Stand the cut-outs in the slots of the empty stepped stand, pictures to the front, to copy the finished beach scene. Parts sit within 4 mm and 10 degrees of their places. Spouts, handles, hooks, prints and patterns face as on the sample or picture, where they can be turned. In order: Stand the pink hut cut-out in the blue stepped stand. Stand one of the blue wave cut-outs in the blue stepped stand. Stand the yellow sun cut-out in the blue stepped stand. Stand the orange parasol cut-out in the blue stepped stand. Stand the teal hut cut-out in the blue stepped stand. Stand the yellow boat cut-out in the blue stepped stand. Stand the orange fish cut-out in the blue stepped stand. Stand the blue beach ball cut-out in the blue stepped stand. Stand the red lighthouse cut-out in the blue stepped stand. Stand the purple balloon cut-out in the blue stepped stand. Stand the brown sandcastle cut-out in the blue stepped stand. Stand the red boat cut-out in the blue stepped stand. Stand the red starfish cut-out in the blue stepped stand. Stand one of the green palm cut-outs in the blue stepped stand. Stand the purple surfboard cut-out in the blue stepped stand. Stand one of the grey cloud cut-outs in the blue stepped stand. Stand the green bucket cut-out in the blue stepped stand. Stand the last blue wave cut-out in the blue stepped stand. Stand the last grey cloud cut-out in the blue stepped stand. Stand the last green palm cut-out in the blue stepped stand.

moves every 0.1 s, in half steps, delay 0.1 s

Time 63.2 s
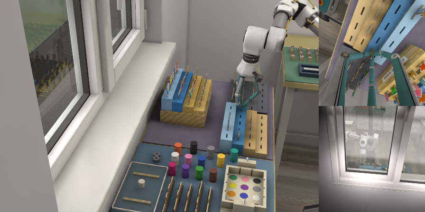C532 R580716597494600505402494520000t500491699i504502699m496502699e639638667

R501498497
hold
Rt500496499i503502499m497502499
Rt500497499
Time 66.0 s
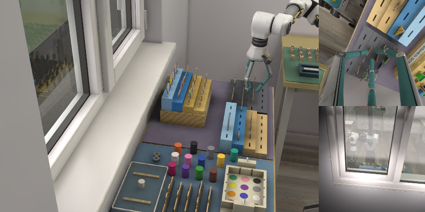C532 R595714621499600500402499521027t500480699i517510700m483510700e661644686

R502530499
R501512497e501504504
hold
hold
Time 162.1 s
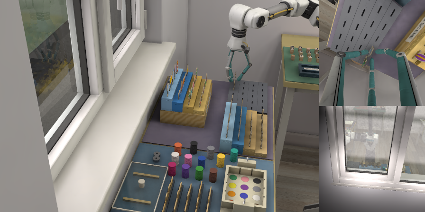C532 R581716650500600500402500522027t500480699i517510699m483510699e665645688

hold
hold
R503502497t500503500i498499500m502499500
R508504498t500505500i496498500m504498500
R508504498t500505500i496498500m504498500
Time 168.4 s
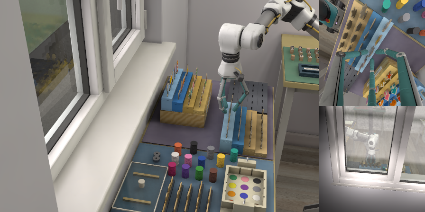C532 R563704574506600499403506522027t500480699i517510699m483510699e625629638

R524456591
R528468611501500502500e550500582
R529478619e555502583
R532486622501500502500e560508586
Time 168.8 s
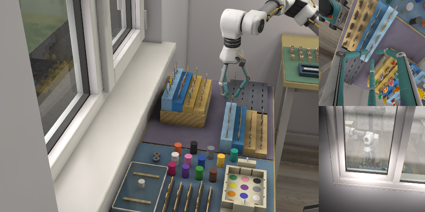C532 R566696587505600499403505522027t500480699i517510699m483510699e632627649

R532490624e558514582
R532494624501500502500
R530496623503500503500
R532498622503500503500
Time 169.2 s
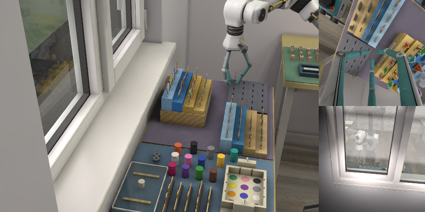C532 R571695609504600499402504522027t500480699i517510699m483510699e643628663

R532500622e562530568
R530504623501500502500e565528563
R532508622501500502500
R531516620
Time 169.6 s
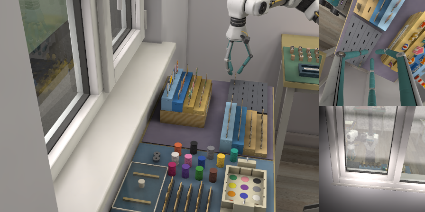C532 R576695631502600499402502522027t500480699i517510699m483511699e655633676

R530528618503500503500
R528546611e554550550
R525560597e548550543
R518572568e534546533
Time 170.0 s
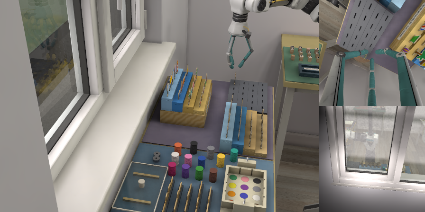C532 R581700652500600500402500522027t500480699i517510699m483511699e666640686

R511576541e516542524
R505568515e508536516
R501554504e499528511
R501532497e502516506
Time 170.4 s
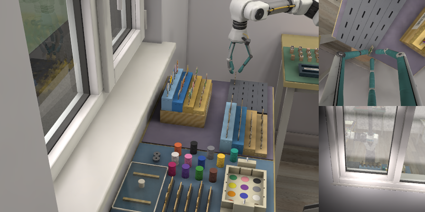C532 R583713662500600500402500522027t500480699i517510699m483511699e670647690

hold
hold
hold
hold
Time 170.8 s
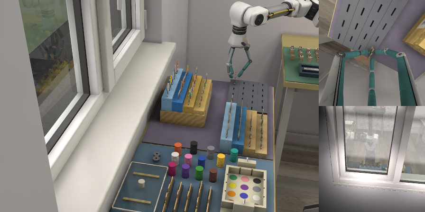C532 R583717662500600500402500522027t500480699i517510699m483510699e671648691

R505502496t500502500i498498500m501498500
R507506496t500504500i496497500m503497500
R507506496t500504500
Rt500504500i496498500m504498500
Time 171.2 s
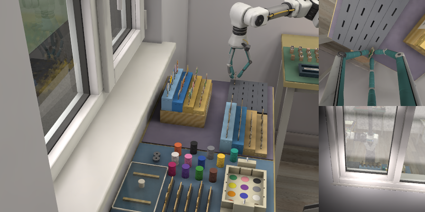C532 R584718662500600500402500522020t500483699i514508699m485508699e671649691

R503498497t500504500i496498500m504498500
Rt500504500i496498500m504498500
R501492497t500504500i496498500m504498500
R501484497t500504500i496498500m504498500
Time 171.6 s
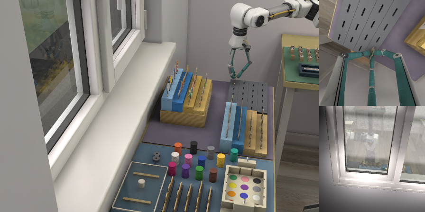C532 R584718661500600500402500522010t500488699i509505699m490506699e671649692

R502464493t500504500i496498500m504498500
R503446482t500501500i496497500m504498500
R503434453t500499500i501499500m504497500
R507432420m504497500e480462477
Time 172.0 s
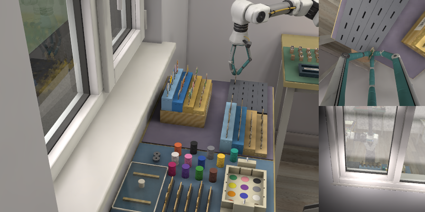C532 R584712660500600500402500522003t500490700i506504700m494504700e671647691

R510442389t500507498i493496497m506496497e472458471
R513456374t500512496i485492494m511493494e465454465
R513472365t500515494i481490491m515491491e462464466
R512482363e458462461
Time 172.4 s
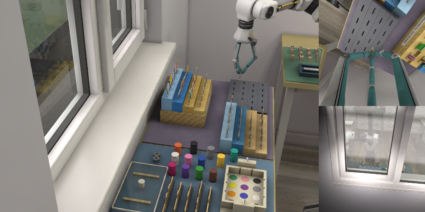C532 R586703642500600501402500522000t500491699i505503699m496503699e667640686

R513492361i485490493m514491493e451470459
R513496361e449468454
R513506359e444474451
R512512363e442474445
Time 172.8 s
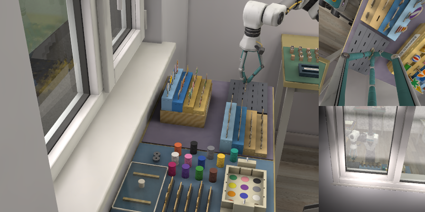C532 R588702619500600501402500522000t500492698i503503699m497503698e659633678

R513518372e445480449
R513526384e450484451
R509532413e458494461
R505534439e467504475
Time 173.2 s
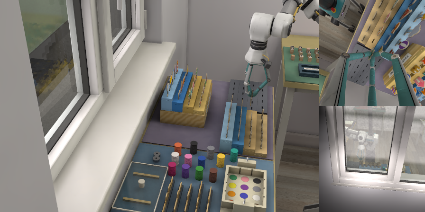C532 R590706597500600501402500522000t500492698i503503699m497503698e649628668

R505526469e480510492
R502518487e492510502
hold
hold
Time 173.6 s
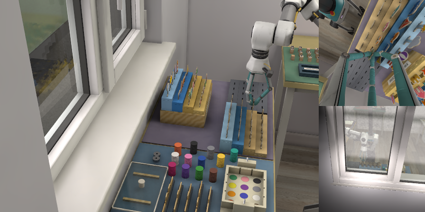C532 R590711592500600501402500522000t500492698i503503699m497503698e645628664

hold
hold
R501500496
R500504494t500512496
R500510494498500501500
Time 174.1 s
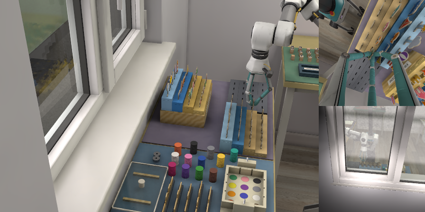C532 R590711592500600500402500522000t500492698i503503699m497503698e645628664

R501514496
R500516500496500501500
R501516502496502501500
R501512502496502499500
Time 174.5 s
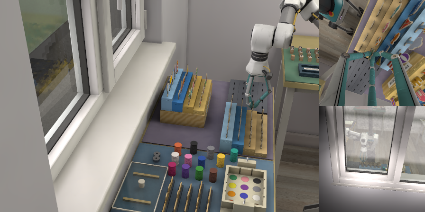C532 R590713591499600499402500522000t500492699i503503699m497503698e644629665

hold
hold
hold
hold
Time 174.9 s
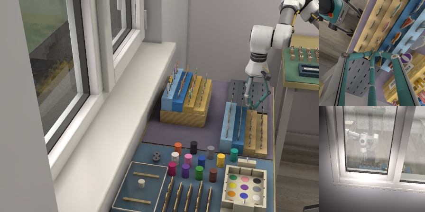C532 R590715592500600497403501522000t500492699i503503699m498503698e644630666

Rt500497499i504501499m495501500
R501498497
Rt500497498i504501499m494502500
Rt500497499i505501500m494502501
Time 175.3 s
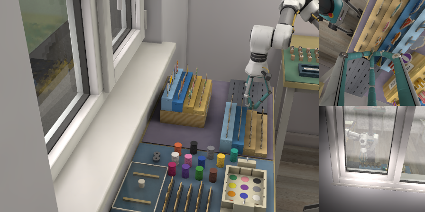C532 R590715592500600497403501523004t500489698i506504698m494504698e644630666

Rt500494500i506503501m494503501
Rt500492502i507504501m494504501
Rt500495502i506504501m494504501
Ri505503501
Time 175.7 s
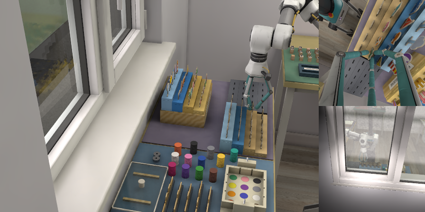C532 R590715592500600497403501523021t500481698i513507699m486508699e644630666

hold
hold
R499478498
R497454499
R497418505e520476498
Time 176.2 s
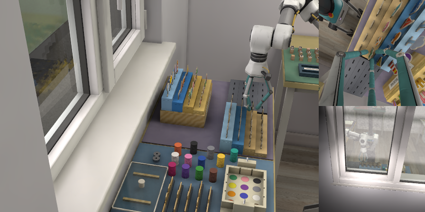C532 R590715592500600497403501523026t500480699i517509699m483510700e644630666

R502396514e529476505
R511388534e535492522
R521394556e540508538
R529416583e550518551
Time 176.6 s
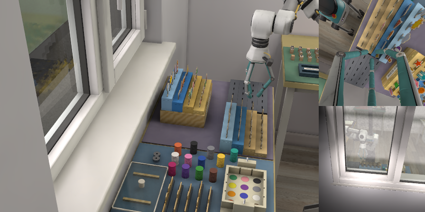C532 R590699594500600497403500522026t500480699i517510699m483510700e649626667

R533438601e565520559
R536464602
R534484596
R527500575
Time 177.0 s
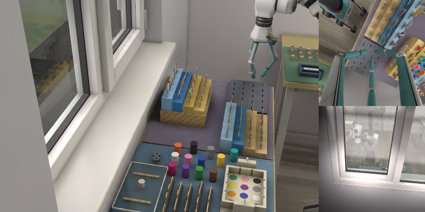C532 R595687610499600497403500523026t500480699i517510699m483510700e659629676

R520504554
R512502530
hold
hold
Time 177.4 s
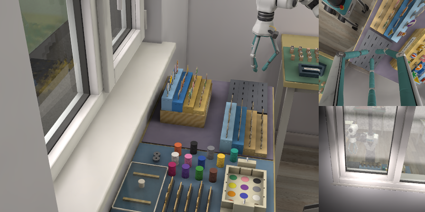C532 R598688621500600497403501522026t500480699i517510699m483510700e666634682

hold
R517488494t500497500i503502500m497502500
R533478491t500491500i508505500m492504500
R549468488t500486500i512507500m488507500e532490506
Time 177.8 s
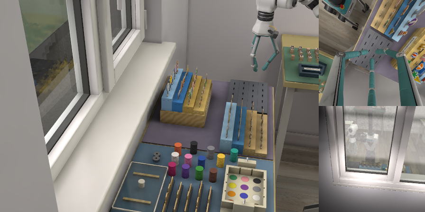C532 R599687622500600497403501523028t500480699i518510699m482510700e667634682

R554466484t500484500i514508500m486508500e535486505
R550466486t500484500i514508500m486508500e531488505
R544472488500500500500t500488500i511506500m489506500e520502508
R529482491e508512510
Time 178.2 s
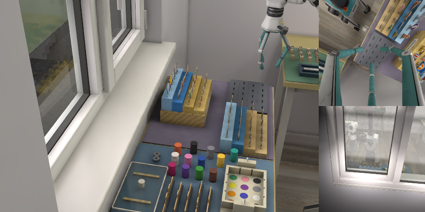C532 R607682620500600497403500523067t500459699i534520700m466520700e672631683

R515490495m497502500
Ri501501500
hold
hold
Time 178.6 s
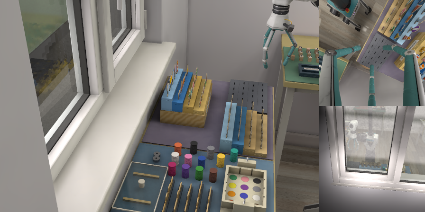C532 R611680619500600497403500523080t500453699i540523700m460523700e673631684

hold
hold
hold
hold
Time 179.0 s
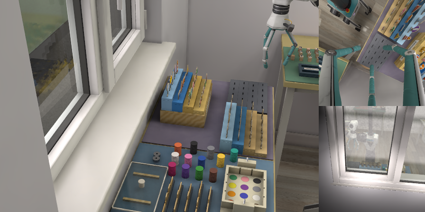C532 R611680619500600497403500523081t500453699i540523700m459523700e673631684

hold
hold
hold
hold
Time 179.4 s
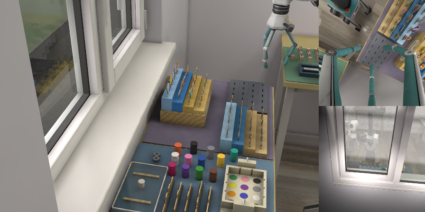C532 R611680619500600497403500523081t500453699i540523700m459523700e673631684

done
